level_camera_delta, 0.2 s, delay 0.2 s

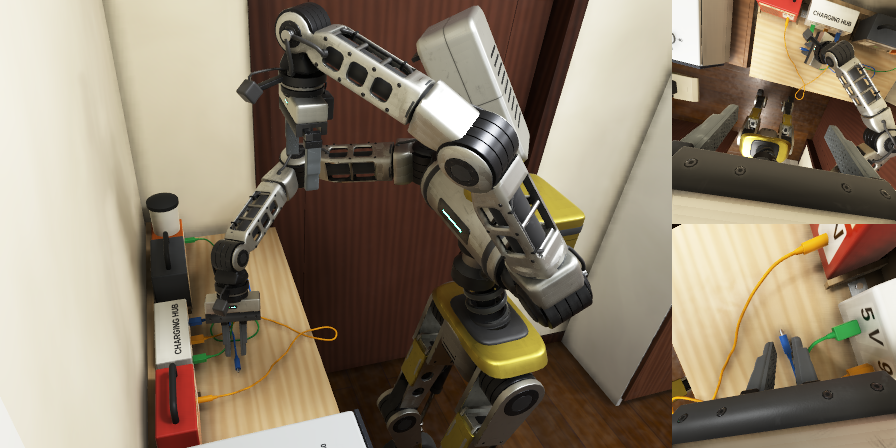R -172 875 782, 5 94 -34, -99 0 -15, 21. L -36 408 755, 0 100 0, -30 0 95, 110. Base. Camera 1777, 3 57 82, 100 -5 0

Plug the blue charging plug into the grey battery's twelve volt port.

R500536500500503500500 B500500500
